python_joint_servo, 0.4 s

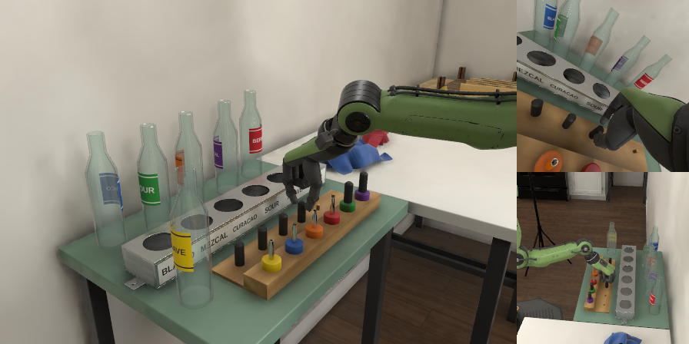R joints -2 22 97 -64 39, 470 -339 869, 0 0 -100, 85 -53 0, 10, tips 15 29 124, 15 65 125, 6 43 74, -10 40 66. Torso joints 844. Base. Camera 330 396 1237, 27 -88 -38, -96 -29 -1
arm.servo_j([-0.035, 0.386, 1.687, -1.119, 0.677])
arm.gripper.move(0.010)
arm.move_thumb(0.015, 0.029, 0.124)
arm.move_index(0.015, 0.065, 0.125)
arm.move_middle(0.006, 0.043, 0.074)
arm.move_ring(-0.010, 0.040, 0.066)
torso.move(0.844)
base.move(0.000, 0.000, 0.000)

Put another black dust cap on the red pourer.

arm.servo_j([-0.036, 0.380, 1.656, -1.082, 0.665])
arm.gripper.move(0.000)
arm.move_thumb(0.016, 0.044, 0.121)
arm.move_index(0.017, 0.051, 0.121)
arm.move_middle(0.006, 0.043, 0.071)
arm.move_ring(-0.010, 0.040, 0.063)
